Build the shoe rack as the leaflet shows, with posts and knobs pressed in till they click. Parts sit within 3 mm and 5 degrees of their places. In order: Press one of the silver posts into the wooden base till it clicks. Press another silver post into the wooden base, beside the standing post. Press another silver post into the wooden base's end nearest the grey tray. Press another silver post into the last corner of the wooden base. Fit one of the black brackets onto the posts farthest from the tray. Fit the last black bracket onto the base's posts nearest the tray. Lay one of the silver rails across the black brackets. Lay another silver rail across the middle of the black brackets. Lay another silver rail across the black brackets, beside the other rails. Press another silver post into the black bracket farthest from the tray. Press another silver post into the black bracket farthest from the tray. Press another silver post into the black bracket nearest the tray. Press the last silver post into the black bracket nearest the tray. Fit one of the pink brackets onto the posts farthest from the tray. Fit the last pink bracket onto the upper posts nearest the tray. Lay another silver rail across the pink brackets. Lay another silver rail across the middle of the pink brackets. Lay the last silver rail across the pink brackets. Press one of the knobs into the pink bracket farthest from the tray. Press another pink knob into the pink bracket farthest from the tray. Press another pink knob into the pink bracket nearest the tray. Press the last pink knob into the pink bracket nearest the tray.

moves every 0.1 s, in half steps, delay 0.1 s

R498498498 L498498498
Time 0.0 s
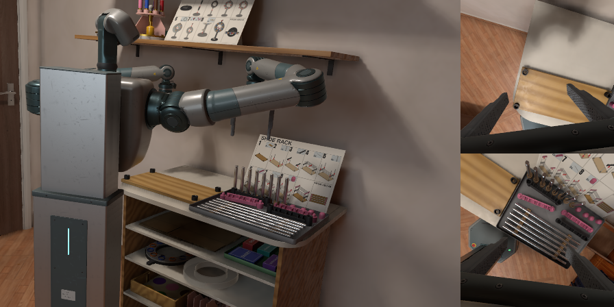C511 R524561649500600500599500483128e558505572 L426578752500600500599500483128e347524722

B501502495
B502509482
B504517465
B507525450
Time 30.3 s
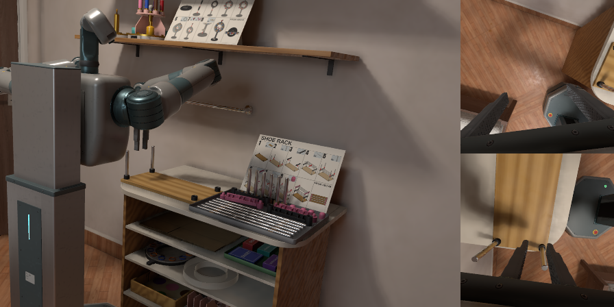C511 R408598720500600500444500417040e479504680 L323577754500600500599500486128e249532719

R641504472
R642502474e600504428
R642502474e594504425
R644502474e589506422
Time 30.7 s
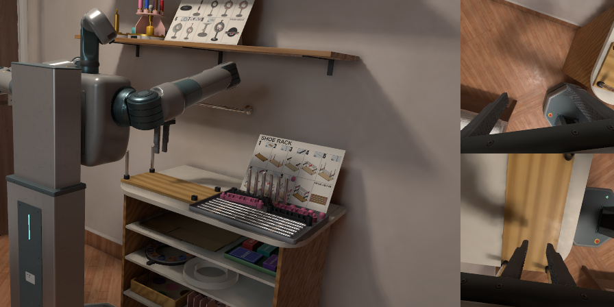C511 R431599716499600500444500417040e498505669 L323577754500600500599500486128e249532718

R641502472e587510418
R643504472e580512417
R642504474
R642504474
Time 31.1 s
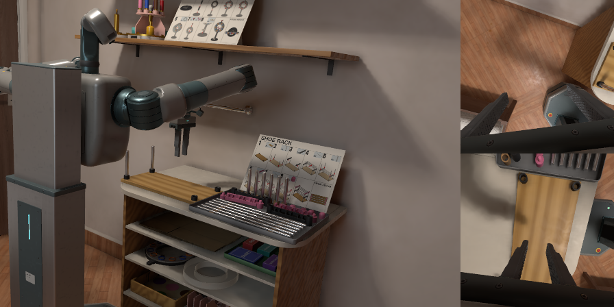C511 R455599712499600500444500417040e513506655 L323577754500600500599500486128e249532718

R642502474
R643502472
R643502472e550516419
R644504474e543514425
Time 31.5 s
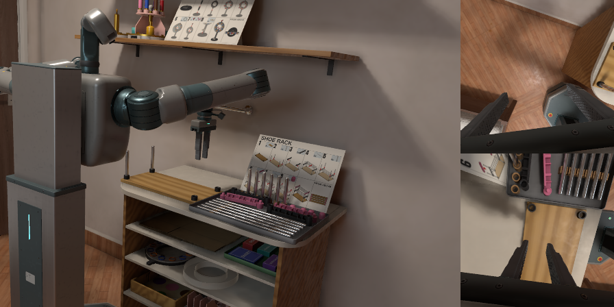C511 R475600709499600500444499417040e524509640 L323577754500600500599500486128e249532718

R642502474
R642502474
R642502474
R642504474
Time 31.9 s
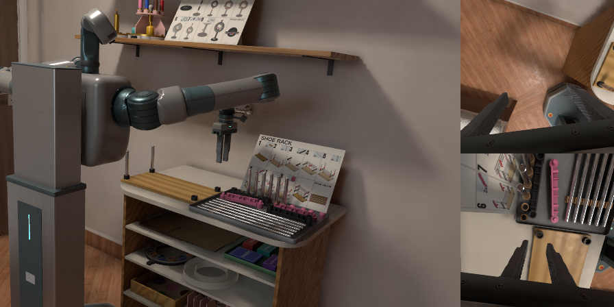C511 R502601705499600500444499417040e531512627 L323577754500600500599500486128e249532718

R636504475e519516453
R616502476
R588502482
R553500488
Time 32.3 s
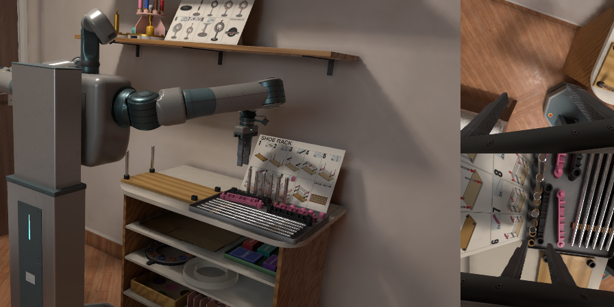C511 R524602701499600500444499417040e535515618 L323577754500600500599500486128e249532718

R525500494
hold
R502498498
hold
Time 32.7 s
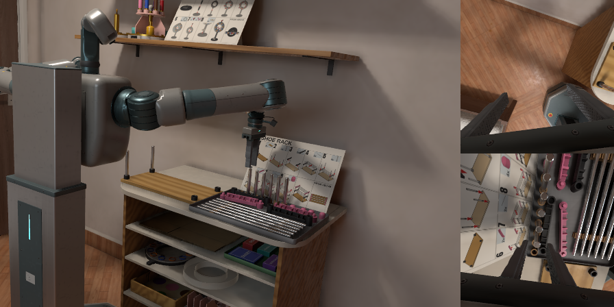C511 R531602700500600500444499417040e535516616 L323577754500600500599500486128e249532718

hold
R500518498
R500538498
R500558498
R500564498
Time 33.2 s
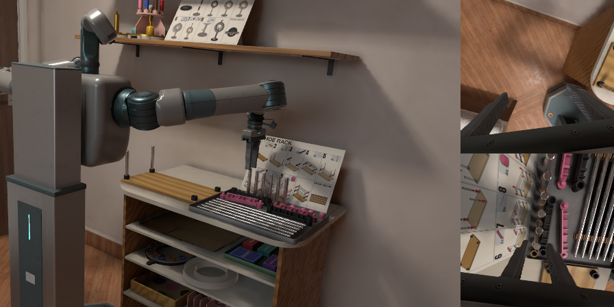C511 R531606700500600500444500417040e536517617 L323577754500600500599500486128e249532718

R500558498
R500544498
R499526496
hold
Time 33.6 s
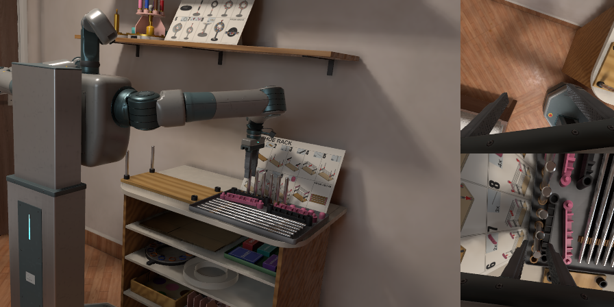C511 R531615700500600499444499417040e536522618 L323577754500600500599500486128e249532718

hold
R500500498
R500500498500500500460
hold
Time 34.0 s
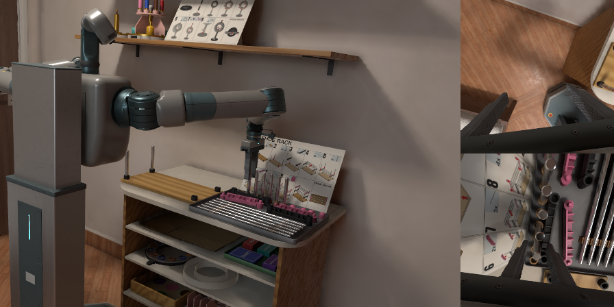C511 R531616699500600500444500417037e536523618 L323577754500600500599500486128e249532718

R500498498
hold
R500492498
R500468498
R495440495e497468494
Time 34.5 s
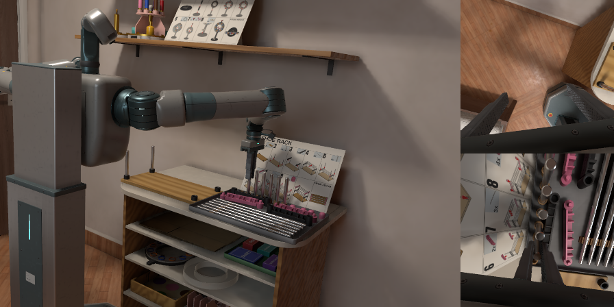C511 R531615699500600500444499417015e536523618 L323577754500600500599500486128e249532718

R476426486
R451430471
R422454455
R400476442
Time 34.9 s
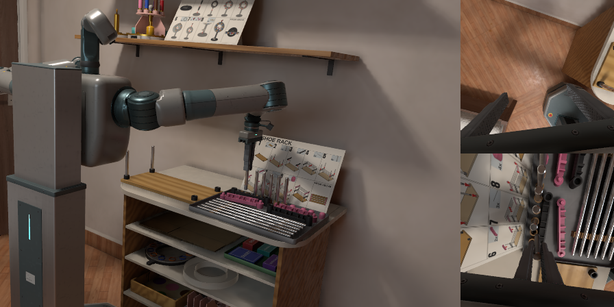C511 R526605697500600500444500417015e536517615 L323577754500600500599500486128e249532718

R387492434e504484473
R382496431e501484482
R380498429
R378498430
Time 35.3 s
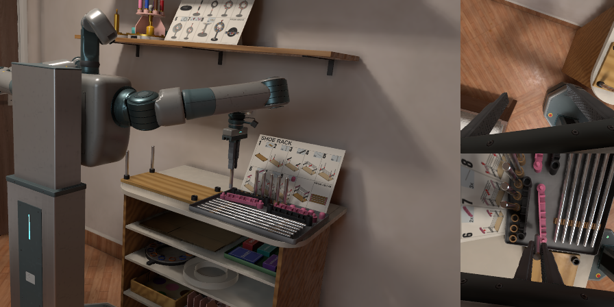C511 R508603687501600500444501417015e537514610 L323577754500600500599500486128e249532718

R378500430
R380500431e494488515
R382500433e491486524
R391500436e489486532
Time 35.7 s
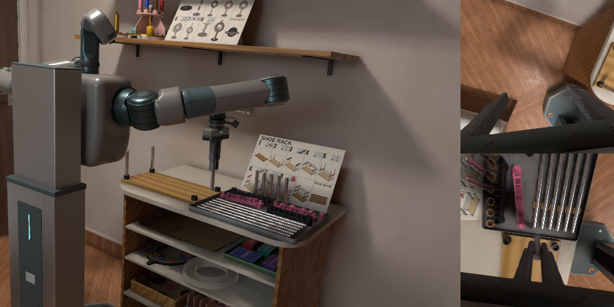C511 R488603676501600500444501417015e536512610 L323577754500600500599500486128e249532718

R413504449
R440506463
R466508479
hold
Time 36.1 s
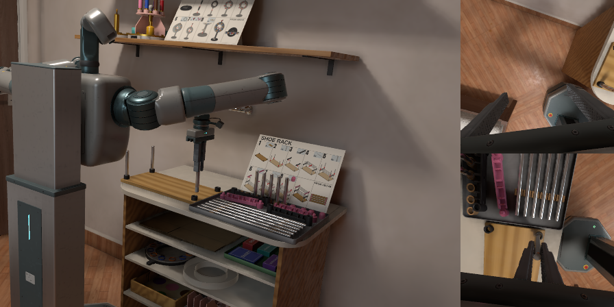C511 R474604668500600500444500417015e535510615 L323577754500600500599500486128e249532718

hold
hold
hold
R500514498
R502530500
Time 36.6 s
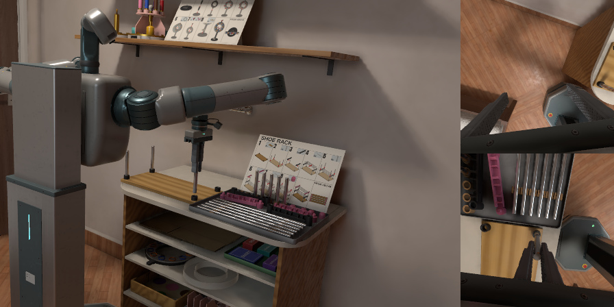C511 R473604668500600500444500417015e535511616 L323577754500600500599500486128e249532718

R502544500500498500500
R502548500
R500548498
R500546498502500500500e500526514
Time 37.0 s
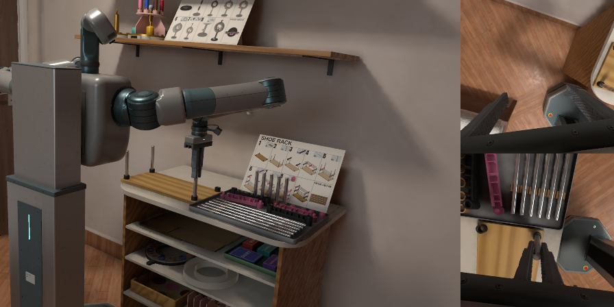C511 R473611668500600499445499417015e535515617 L323577754500600500599500486128e249532718

R499536496
R502532498
R502516498
R501496496
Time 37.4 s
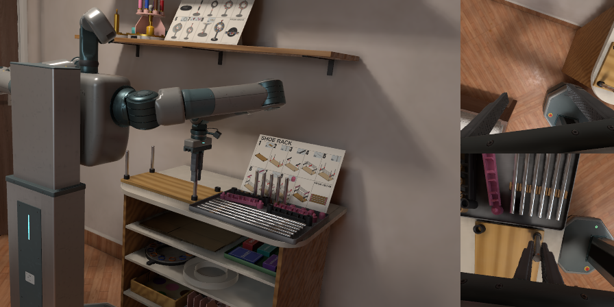C511 R473614668500600500445500417015e535516618 L323577754500600500599500486128e249532718

R501486496
R501478496
hold
hold
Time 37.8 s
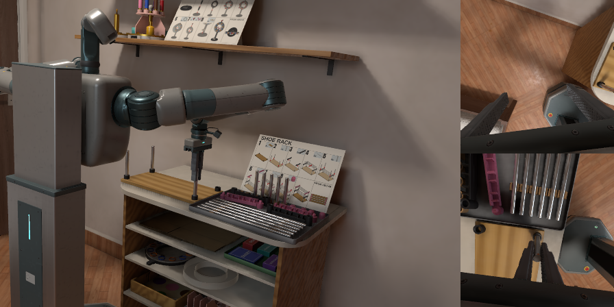C511 R473613668500600500445500417015e535516618 L323578755500600500599500486128e249532719

hold
hold
hold
R500506498
R500516498502500502521
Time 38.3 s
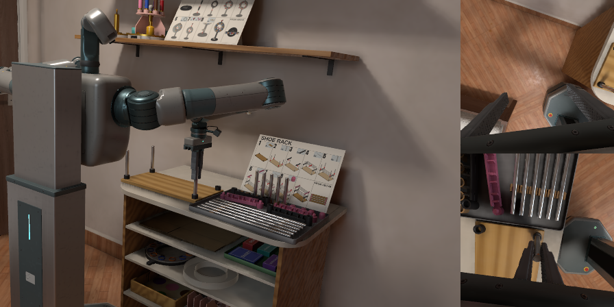C511 R473612668501600499445500417015e535515619 L323577754500600500599500486128e249532718

R500518498
hold
hold
R500496498
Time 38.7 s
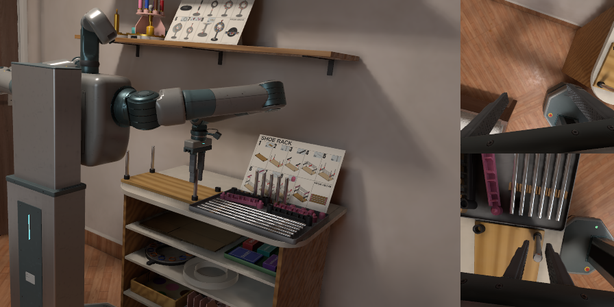C511 R473615668500600500445500417036e535517618 L323577754500600500599500486128e249532718

R500466498
R502434498e496456484
R512410502e494440473
R521408507e497446466
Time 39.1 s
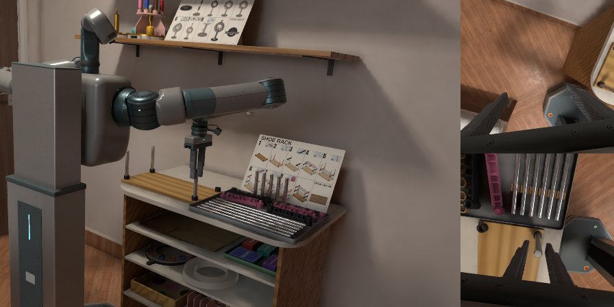C511 R473610668500600500445500417036e535515617 L323577754500600500599500486128e249532718

R536432513e501466465
R549460517500500500504
R573486527
R597498536
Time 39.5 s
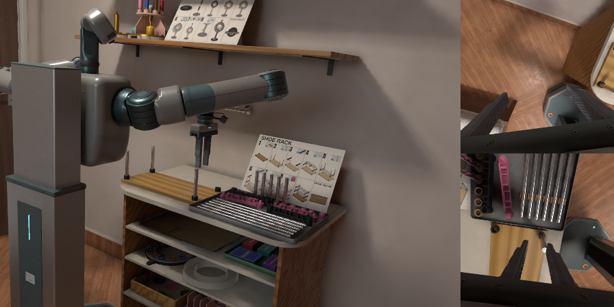C511 R479598671500600500445500417040e535508611 L323577754500600500599500486128e249532718

R616504545
R627506547e509520476
R631508549e504516489
R631510549e503512495
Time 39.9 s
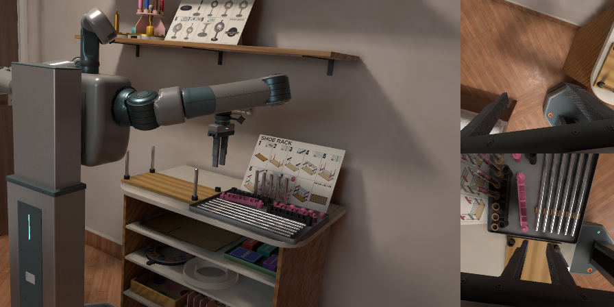C511 R498599678499600500445500417040e537511606 L323577754500600500599500486128e249532718

R631510551
R631510551
R631508551
R625508550
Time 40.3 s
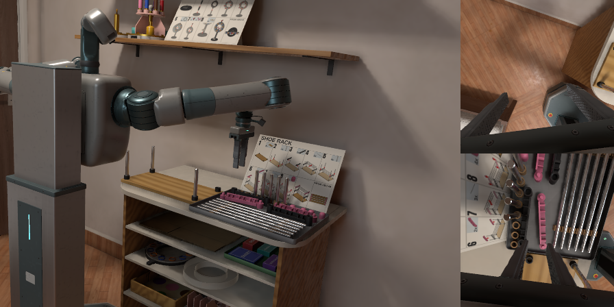C511 R520600687499600500445499417040e538513605 L323577754500600500599500486128e249532718

R606506542
R582504532
R549502519
hold
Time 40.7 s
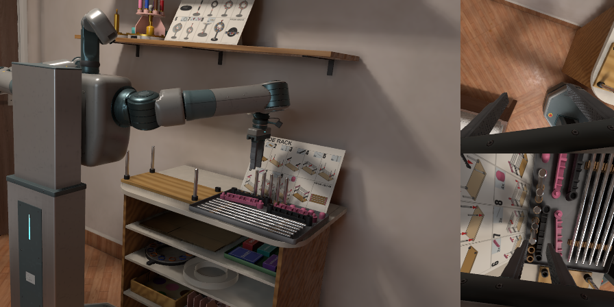C511 R537602694499600500445499417040e537516610 L323577754500600500599500486128e249532718

hold
hold
hold
hold
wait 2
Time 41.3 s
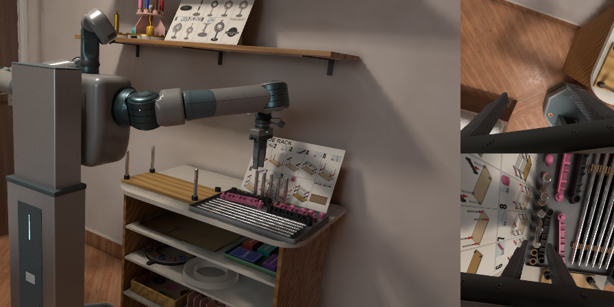C511 R538602695500600500445500417040e537517611 L323577754500600500599500486128e249532718

R498500500
hold
hold
R500498498
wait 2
R500516498
